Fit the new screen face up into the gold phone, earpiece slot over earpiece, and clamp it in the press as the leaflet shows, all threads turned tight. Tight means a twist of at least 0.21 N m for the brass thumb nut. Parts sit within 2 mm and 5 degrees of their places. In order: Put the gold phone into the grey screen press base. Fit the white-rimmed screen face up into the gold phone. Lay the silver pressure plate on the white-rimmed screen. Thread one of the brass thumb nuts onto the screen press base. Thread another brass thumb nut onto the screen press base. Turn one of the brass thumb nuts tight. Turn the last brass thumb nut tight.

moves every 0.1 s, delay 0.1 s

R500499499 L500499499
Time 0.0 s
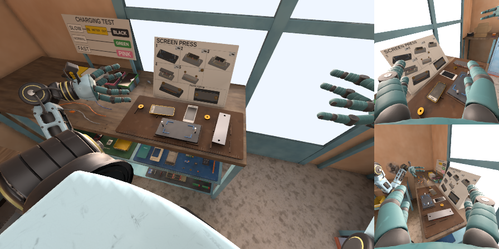C553 R580553311417508556556503583112t519434631i519566631m481566631r481434631e591597232 L438575350588512546544517412112t519566631i519434631m481434631r481566631e421614273 E533552

R500497499 L500497499
R500490498e500490500 L500490499e500491501
R500481498e500481500 L500480498e500482501
R500472498e500473500 L500472498e499474501
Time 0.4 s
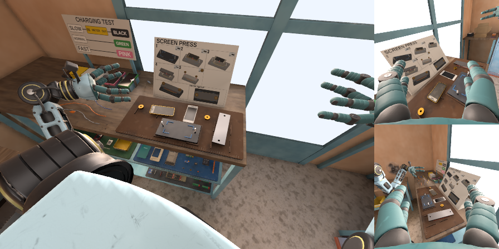C553 R580553311417508556556503583112t519434631i519566631m481566631r481434631e591598232 L438575351588513546544517412112t519566631i519434631m481434631r481566631e420615273 E533553

R500470498e501471501 L500469498e499472501
R500472498e500472501 L500472498e499473500
R500479499e499477499 L500479499e502476498
hold
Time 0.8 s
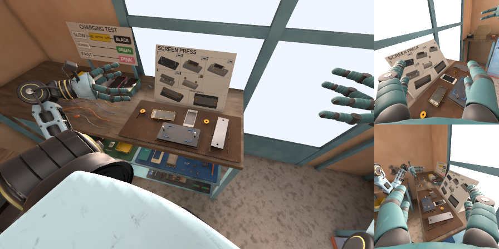C553 R580552311417509556556503583112t519434631i519566631m481566631r481434631e591598232 L438574350588513546544517412112t519566631i519434631m481434631r481566631e420615273 E533552

hold
hold
hold
B501502503
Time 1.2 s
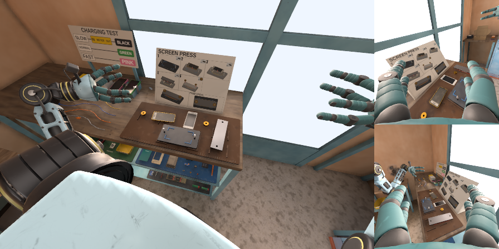C553 R580554311417508556556503583112t519434631i519566631m481566631r481434631e591597232 L438575351588513546544517412112t519566631i519434631m481434631r481566631e421614272 E533552

B503510513
B506522530
B509535547
B512544560
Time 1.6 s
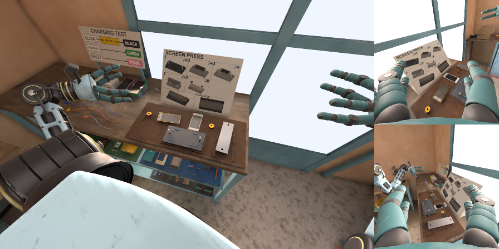C552 R579554311417508556556503583112t519434631i519566631m481566631r481434631e590597230 L438574351588513546544518412112t519566631i519434631m481434631r481566631e421614274 E533552

B513549567
B513550569
B512547564
B510539553
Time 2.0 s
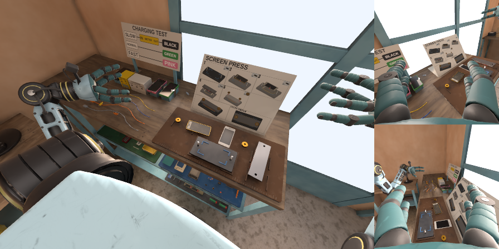C553 R579554310417509555556503583112t519434631i519566631m481566631r481434631e593597226 L438576350588513546544517412112t519566631i519434631m481434631r481566631e424614271 E533552

B507527538
B504514520
hold
hold
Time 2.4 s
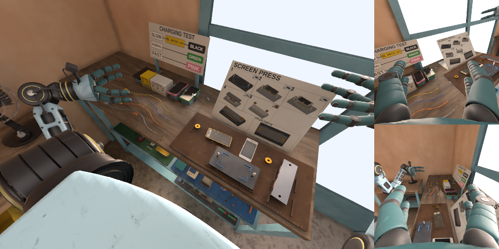C553 R580553310417509556556503583112t519434631i519566631m481566631r481434631e593597230 L439576350588512546544517412112t519566631i519434631m481434631r481566631e423614271 E533552

hold
hold
hold
hold
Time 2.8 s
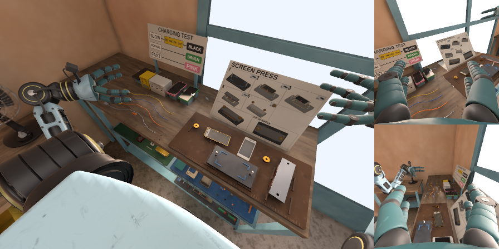C553 R579554311417508556556503583112t519434631i519566631m481566631r481434631e591597232 L438575351588513546544517412112t519566631i519434631m481434631r481566631e420614273 E533552

hold
hold
E496500
E476503
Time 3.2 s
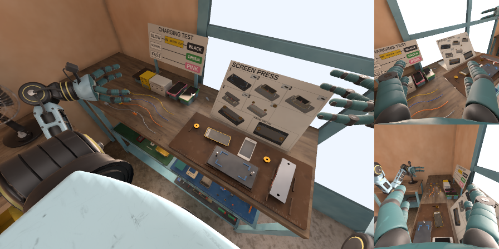C553 R579553311417508556556503583112t519434631i519566631m481566631r481434631e591597232 L438575351588513546544517412112t519566631i519434631m481434631r481566631e420614273 E533552

E445506
E413509
E394511
E395511
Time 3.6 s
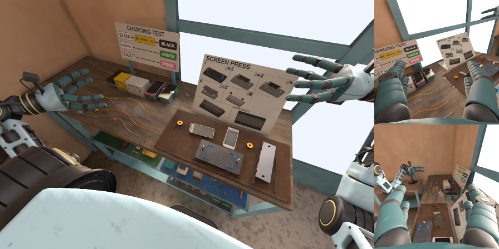C554 R564553324409508541541503591112t519434631i519566631m481566631r481434631e589597248 L418575339579513561558517421112t519566631i519434631m481434631r481566631e414614259 E523554

E416509
hold
hold
hold
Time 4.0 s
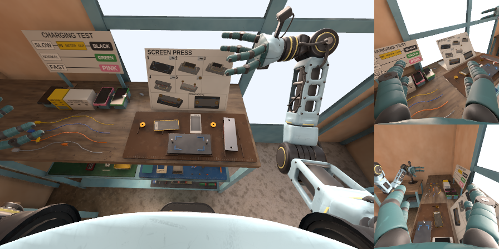C556 R523552343400508503503503600112t519434631i519566631m481566631r481434631e575596283 L382574301549513586584517449112t519566631i519434631m481434631r481566631e409613226 E501556

hold
hold
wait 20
R506508499498501497500t500509500i500491500m500491500r500509500 L508504503499500502500t500490500i500510500m500510500r500490500
R512517500495503493500t500512500i500488500m500488500r500512500 L517510508497500505500t500488500i500512500m500512500r500488500
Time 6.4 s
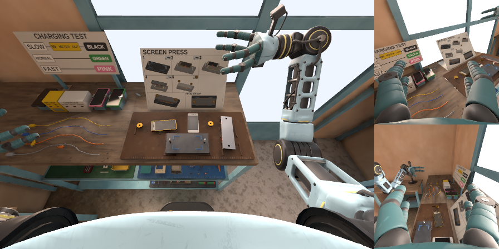C556 R521552344400508501501503600112t519434631i519566631m481566631r481434631e574596284 L381574299548513587585517450112t519566631i519434631m481434631r481566631e409613224 E500556

R521532500490508485500t500511500i500489500m500489500r500511500 L531518515494501509500t500489500i500511500m500511500r500489500
R528542501485513478500t500511499i500490499m500490499r500510499 L541524520490502514500t500489500i500511500m500511500r500489500
R533550501480521472500t500511499i500489499m500489499r500511499 L549528523487503518500t500489499i500511500m500511500r500489500
R535554501478527468500t500511494i500489496m500489496r500511496e535499477 L553531525484504522500t500489495i500511497m500511497r500489497
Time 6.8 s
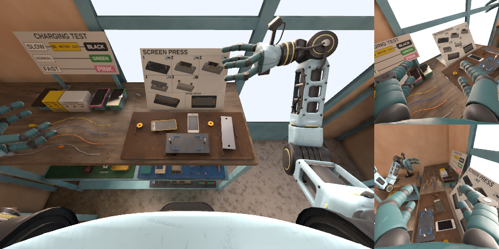C556 R528564344404527509513514598086t519450631i519552631m481552631r481448631e580597281 L391581305547525585583522448086t519550631i519448631m481448631r481552631e413614223 E500556

R535556500478535467500t500514486i500488489m500488489r500512489e533501473 L554532526483505525500t500488488i500511491m500511491r500489491
R535557500481541467500t500506491i500488488m500488488r500512488e530502471 L554532527481506526500t500494491i500512486m500512486r500488486
R534557501485547470500t500505492i500494491m500494491r500506491e526505468 L555533528479508527500t500495492i500505491m500505491r500495491
R533558501490550473500t500504496i500495493m500495493r500505493e520507467 L555532528477509528500t500497495i500505493m500505493r500495493e453480530
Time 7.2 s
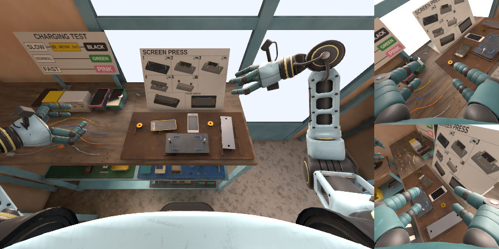C556 R540584346430564532557524578058t519463620i519537622m481537622r481463622e591597272 L409592314541553574572532438059t519537621i519463622m481463622r481537622e411613220 E500556

R533558501497551477500t500503499i500498500m500498500r500502500e513512464 L556533529476511528500t500495498i500505500m500505500r500495500e448474550
R533558501503550481500t500508497i500488497m500488497r500511497e506516462 L555533528476512527500t500500499i500501499m500501499r500499499e453469569
R532556501508545485500t500502499i500496499m500496499r500504499e500518461 L554534528475513526500t500496499i500507498m500507498r500493498e467468583
R530553500510538489500t500505498i500491497m500491497r500509497e495518462 L553534527475514525500t500502500i500498499m500498499r500502499e484466592
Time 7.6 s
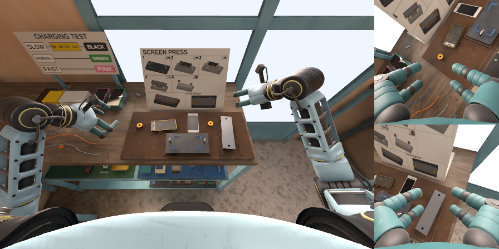C556 R552604347476578558595506532045t519470617i519530618m481530618r481470618e597600260 L428604324528582551552532421052t519534618i519466619m481466619r481534619e396606234 E500556

R525544500509527493500t500497500i500504499m500504499r500496499 L552534528475514523500t500497499i500503499m500503499r500497499e503466593
R519534499507518495500r500496499 L552534528475514522500t500502500i500497499m500497499r500503499e521468590
R511520499 L552533529476513519500e535470583
R505510499 L553533529478513517500e546469575
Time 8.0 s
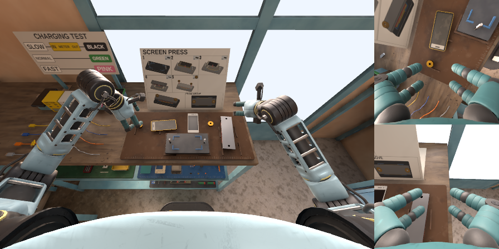C556 R561618348502573568600497501047t519468616i519531617m481531617r481469616e595606249 L445617333509597520531517406050t519533617i519467618m481467618r481533618e394595264 E500556

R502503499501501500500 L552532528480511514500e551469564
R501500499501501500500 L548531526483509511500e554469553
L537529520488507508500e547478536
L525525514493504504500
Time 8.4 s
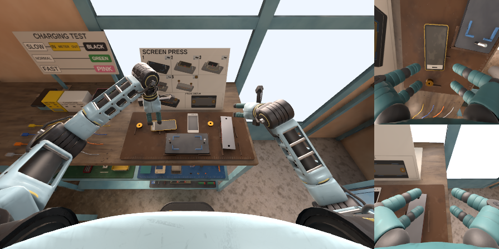C556 R562619348504572569600496499049t519468616i519532617m481532617r481468616e595606247 L462628342494600496518497402053t519535617i519466617m481466617r481534617e410585287 E500556

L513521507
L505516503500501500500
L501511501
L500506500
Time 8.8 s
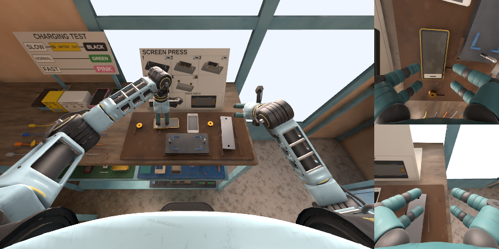C556 R562619348504572569600496498049t519468616i519532617m481532617r481468616e595606247 L467635345491599492515493401053t519535617i519466617m481466617r481534617e420583292 E500556

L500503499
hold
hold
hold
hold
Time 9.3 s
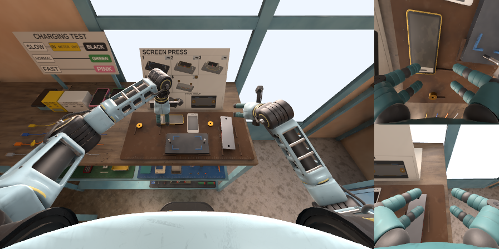C556 R562619348504572569600496499049t519468616i519532617m481532617r481467616e595606247 L467637345491599492515494401053t519535617i519466617m481466617r481534617e420584292 E500556

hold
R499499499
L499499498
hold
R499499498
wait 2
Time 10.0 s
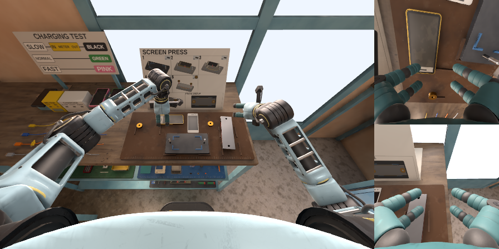C556 R561619348504572569600496499049t519468616i519532617m481532617r481467616e595606247 L467637345491599492515494401053t519535617i519466617m481466617r481534617e420584292 E500556

hold
L506500505501502499500
L514500511502504499500
L520501515503506498500
L521501516504507498500
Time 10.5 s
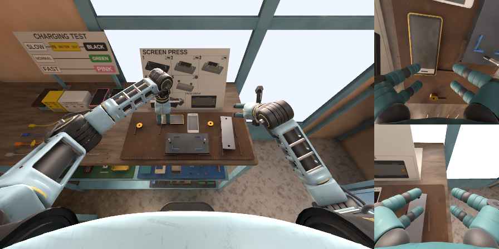C556 R562619348504572569600496499049t519468616i519532617m481532617r481467616e595606247 L469637346492599493513494401053t519535617i519466617m481466617r481534617e422583293 E500556

L517501513503506498500
L512500510503504498500
L508499506502503499500
L504500503
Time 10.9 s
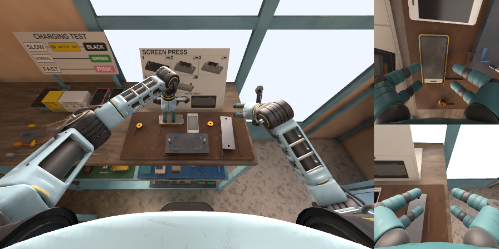C556 R561619347504572569600496498049t519468616i519532617m481532617r481467616e594606247 L475637351494600496506497400053t519535617i519466617m481466617r481534617e428581295 E500556

L503500501
hold
hold
hold
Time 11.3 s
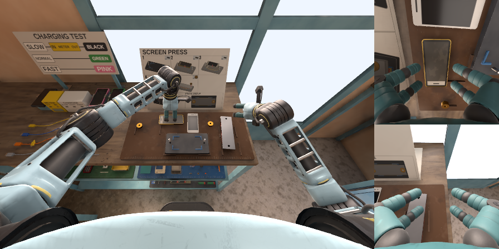C556 R561619347504572569600496499049t519468616i519532617m481532617r481467616e595606247 L476637352494600498505498400053t519535617i519466617m481466617r481534617e429581296 E500556

L498508499
L498516499
L498523499
L499522499
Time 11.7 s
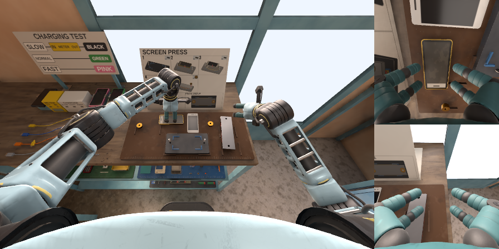C556 R561619347504572569600496499049t519468616i519532617m481532617r481467616e595606247 L476641353494600497505498400053t519535617i519466617m481466617r481534617e430582295 E500556

L499516499
L499509499501500499500
L499505498
Li500507495m500507495r500499500
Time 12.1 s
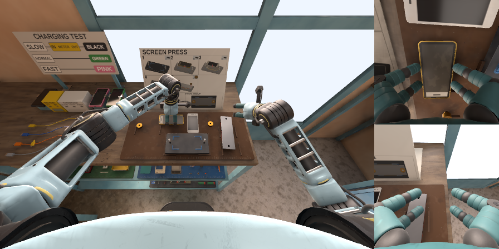C556 R561619347504572569600496499049t519468616i519532617m481532617r481467616e594606247 L476646353494600498505498400053t519535617i519466617m481466617r481534617e431583295 E500556

L499503499t500499500i500501500m500501500
L499503499t500496499i500504500m500504500r500495499
Lt500495499i500503501m500503501r500493498
hold
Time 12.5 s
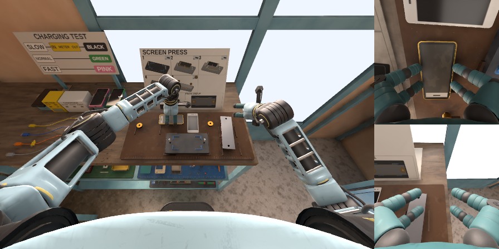C556 R561619348504572569600496499049t519468616i519532617m481532617r481467616e594606247 L476646353494600498505498400049t519534617i519468616m481468616r481533617e431584295 E500556

Lt500496498i500505498m500506498r500494498
Lt500496499i500506498m500506498r500495499
Lt500496498i500507497m500507497r500494497
Lt500495498i500507497m500507497r500492497
Li500508497m500508497r500491497
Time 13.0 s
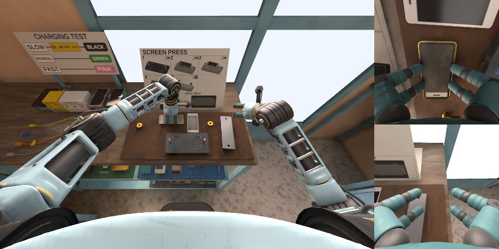C556 R561619348504572569600496499049t519468616i519532617m481532617r481467616e594606247 L476646353495600498505498400043t519530615i519471615m481471615r481530615e431583295 E500556

Lr500491497
L499502499
L499500499
L499496499
L499491499
L499480498
L499468498
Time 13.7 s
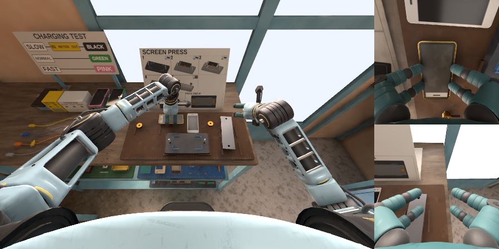C556 R561619347504572569600496499049t519468616i519532617m481532617r481467616e595606246 L476645352494600498505498400043t519530615i519471615m481471615r481530615e430583294 E500556

L504462490e493494502
L512462477500501499500
L521472461
L528483449500502498500
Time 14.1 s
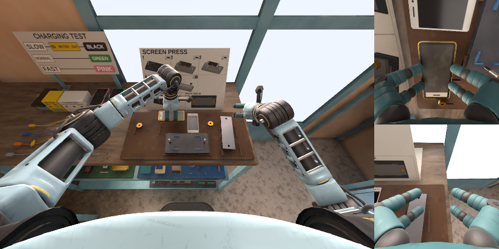C556 R561619347504572569600496499049t519468616i519532617m481532617r481467616e595606247 L478633348495600499504499400043t519530615i519471615m481471615r481530615e427581295 E500556

L532493443500502497500
L533498440500502497500
L531502444500502497500e500511493
L527507450500501497500e502509494
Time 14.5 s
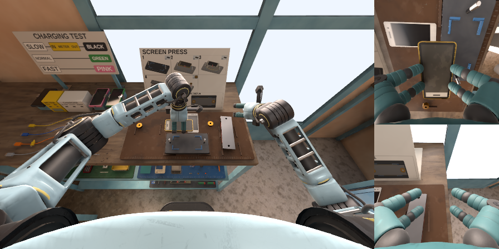C556 R562619348504572569600496499049t519468616i519532617m481532617r481467616e595606247 L489630331498600500502500400043t519530615i519471615m481471615r481530615e424585292 E500556

L521513462500501498500
L513520475
L506521487
L501518494
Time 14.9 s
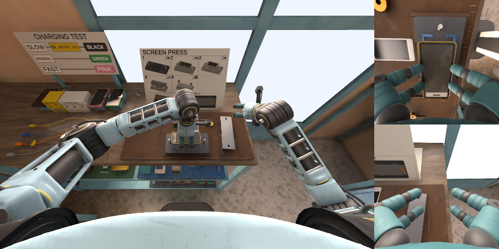C556 R561620348504572569600496499049t519468616i519532617m481532617r481467616e594606247 L496635319500600501501501400043t519530615i519471615m481471615r481530615e425589291 E500556

L500512498
L499508499
hold
L499502499
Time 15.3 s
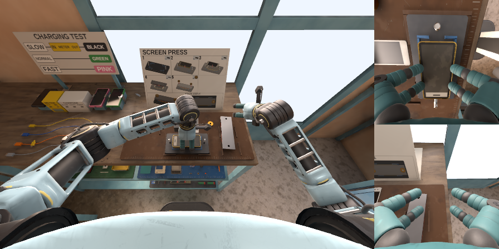C556 R561620348504572569600496499049t519468616i519532617m481532617r481467616e594606247 L496640318500600500501500400043t519530615i519471615m481471615r481530615e425590289 E500556

hold
hold
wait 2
L500501499
L501503499
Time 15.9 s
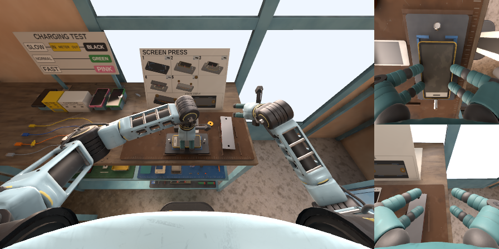C556 R561620348504572569600496499049t519468616i519532617m481532617r481467616e594606247 L496640318500600500501500400043t519530615i519471615m481471615r481530615e425591289 E500556

L501505499
L501505499499501500500
L500505499
L500505499
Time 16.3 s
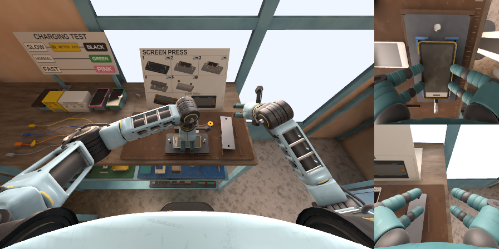C556 R561620348504572569600496499049t519468616i519532617m481532617r481467616e594606247 L496642318500600500501500400043t519530615i519471615m481471615r481530615e426591289 E500556

L500505499500500499500
L500505499
hold
hold
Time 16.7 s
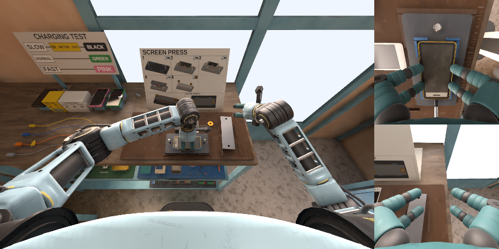C556 R561620348504572569600496499049t519468616i519532617m481532617r481467616e595606247 L497643319500600499500499400043t519530615i519471615m481471615r481530615e426591289 E500556

hold
L499500499500500500500t500496499i500506498m500506498r500493498
R498500500 L499499499t500499499i500502499m500502499r500498499
R491501500498500500500e500498509 L499498499t500502501i500498501m500498501r500502501
R480503500495500500500e499496519 L499496499t500505504i500495504m500495504r500505504
R465506500490500501500e497492535 L499491499
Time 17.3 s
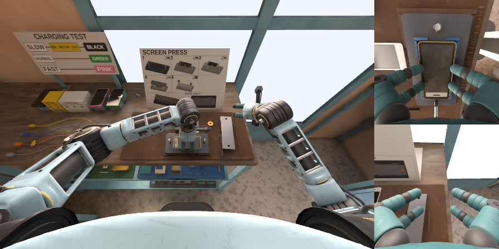C556 R561620348504572569600496498049t519468616i519532617m481532617r481467616e594606247 L497643319500600500500500400043t519530615i519471615m481471615r481530615e426591289 E500556

R452509501485500501500e491488549 L499485500m500496503
R444511502479500502500e482484560 L498472500i500498501m500498501r500502501
R439512503475499502500e473480566 L494462502501497500500t500493494i500506494m500506494r500493494
R436512503472499502500e465476567 L483462506504484500500t500490491i500510491m500510491r500490491e485485507
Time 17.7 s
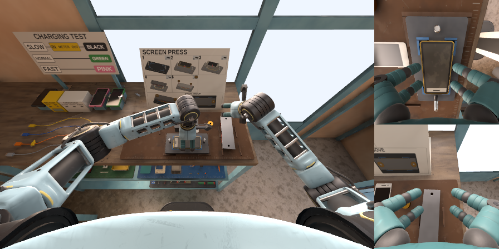C556 R547623348503582558600497499049t519467616i519532617m481532617r481468616e592603261 L496639319500600500500500400053t519535619i519466618m481466618r481535619e426590290 E500556

R435512502470499502500e458471565 L470470511506468500500t500491492m500510492r500490492e474486502
R434512502470499502500e452467559 L462480514509455498500t500492495i500508495m500508495r500492495
R435511502471499502500e447465552 L460488514510448496500t500499500i500502499m500502499r500498499
R438511502475500502500e443471540 L462492513511446495500t500498499i500502499m500502499r500499499
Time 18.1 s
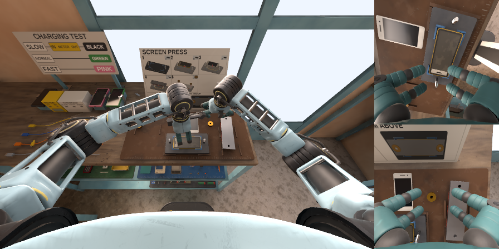C556 R526628349502596528600498500049t519467616i519533617m481532617r481468616e579595282 L489628322500600506529506404032t519524610i519476610m481476610r481524610e419586290 E500556

R445511502480500502500 L465494512511445494500t500498499i500503498m500503498r500497498
R458514500487500502500 L467494512512445492500t500496497i500506497m500506497r500494497
R471516499492500502500 L469495511512445490500t500499499i500502499m500502499r500498499e475500485
R484516498 L471495511513445488500t500500501i500500501m500500501e475500484
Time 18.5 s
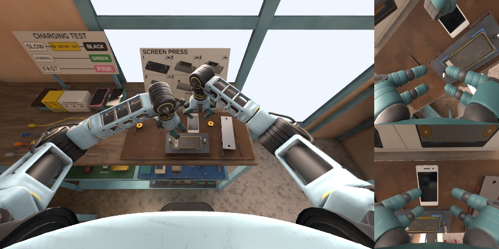C556 R508632349501600503600499500049t519467616i519533617m481532617r481468616e561586293 L477625327500598519580511441026t519521609i519479608m481479608r481521609e410588285 E500556

R493513499 L472495510513446486500t500501501r500501501
R498509499 L472495510513446484500r500501501
R500506499 L472495510512447482500
L472496510512448480500
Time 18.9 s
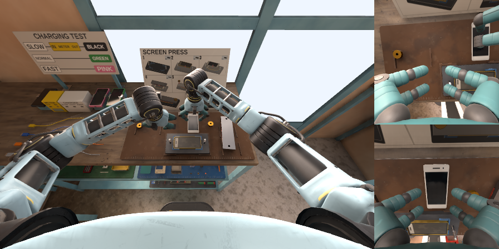C556 R504638349500600499600500500049t519467616i519533617m481532617r481468616e556586294 L467624331499595533600501502025t519521609i519479609m481480609r481521609e402589279 E500556

L472496511513449479500
L472495511513449478500
L472495511513450476500e489512473
L471495511513451474500e490513472
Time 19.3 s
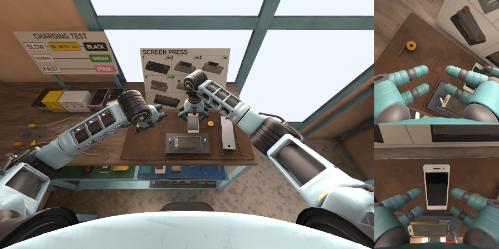C556 R504638349500600500600500500049t519467616i519533617m481532617r481468616e556587293 L459623335498590543584478550026t519521609i519479609m481479609r481521609e396592271 E500556

L470495511514452472500
L468495512514453470500
L466495512514454469500
L463494514514456468500
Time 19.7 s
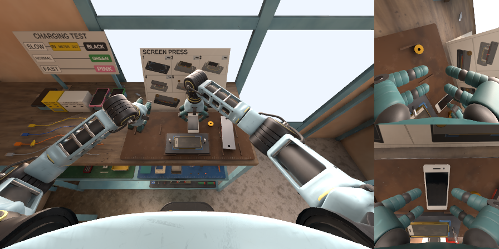C556 R504638349500600500600500500049t519467616i519533617m481532617r481468616e557587293 L447621340497582557526446580026t519521609i519479609m481479609r481521609e393595261 E500556

L462493515513459469500
L465494514511467473500
L472495511508475480500
L482497506505486488500
